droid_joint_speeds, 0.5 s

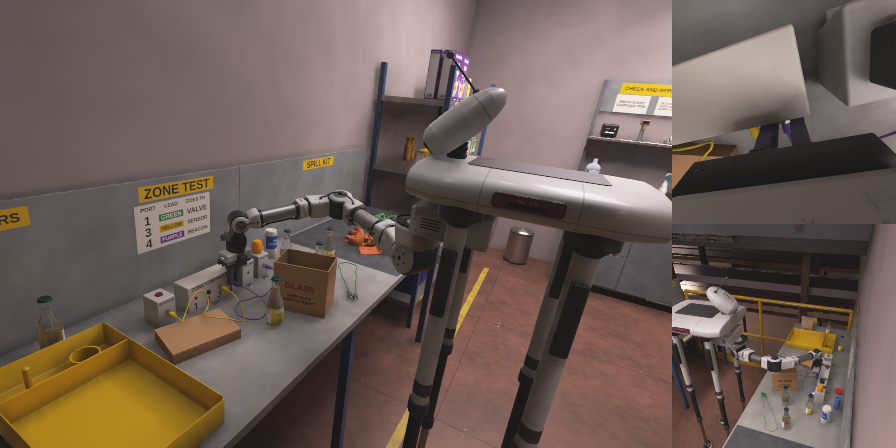R joints 29 100 -101 85 -83 76 -121, 827 129 917, 9 2 -100, -8 -100 -3, 16. Torso joints 659. Base. Camera -13 1025 1562, 43 -85 -32, -88 -48 9

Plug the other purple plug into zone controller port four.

[0.00, 0.00, 0.00, 0.00, 0.00, 0.00, 0.00, 0.77, 0.000, -0.001, 0.000, 0.000]
